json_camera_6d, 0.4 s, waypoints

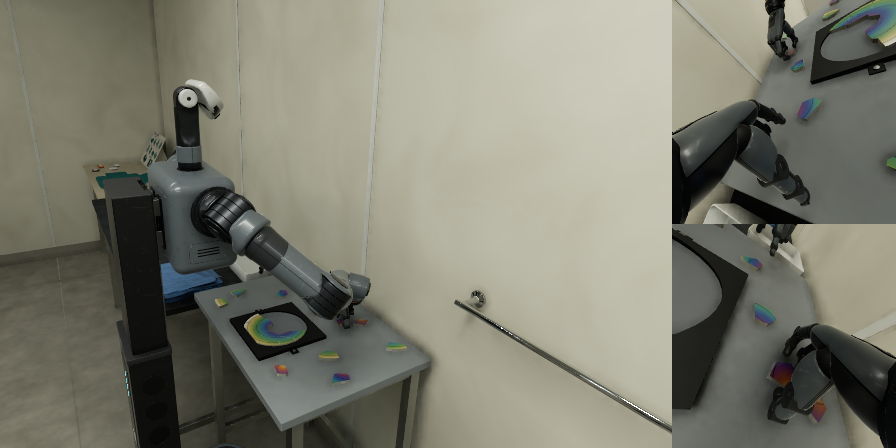R 23 342 1547, -4 94 34, -21 -34 92, 31, tips 17 14 109, 27 79 110, 6 44 75, -13 40 66. L -250 201 1781, -4 94 34, -92 -16 35, 71, tips 17 13 122, 29 -105 124, 6 -44 75, -13 -40 67. Base. Camera 854, 4 -94 -34
{"right": {"position": [0.023, 0.342, 1.547], "rotation": [-0.978, 0.030, -0.208, -0.206, -0.341, 0.917], "gripper": 0.031, "thumb": [0.017, 0.014, 0.109], "index": [0.027, 0.079, 0.110], "middle": [0.006, 0.044, 0.075], "ring": [-0.013, 0.040, 0.066]}, "left": {"position": [-0.250, 0.201, 1.781], "rotation": [-0.385, 0.298, -0.874, -0.922, -0.165, 0.350], "gripper": 0.071, "thumb": [0.017, 0.013, 0.122], "index": [0.029, -0.105, 0.124], "middle": [0.006, -0.044, 0.075], "ring": [-0.013, -0.040, 0.067]}, "base": [0.000, 0.000, 0.000]}

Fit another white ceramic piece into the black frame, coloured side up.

{"right": {"position": [0.023, 0.343, 1.547], "rotation": [-0.978, 0.030, -0.208, -0.205, -0.341, 0.918], "gripper": 0.024, "thumb": [0.017, 0.019, 0.108], "index": [0.026, 0.074, 0.109], "middle": [0.006, 0.044, 0.075], "ring": [-0.013, 0.041, 0.065]}, "left": {"position": [-0.254, 0.202, 1.779], "rotation": [-0.424, 0.290, -0.858, -0.905, -0.178, 0.388], "gripper": 0.060, "thumb": [0.017, 0.005, 0.123], "index": [0.028, -0.093, 0.125], "middle": [0.006, -0.044, 0.075], "ring": [-0.013, -0.040, 0.066]}, "base": [0.000, 0.000, 0.000]}
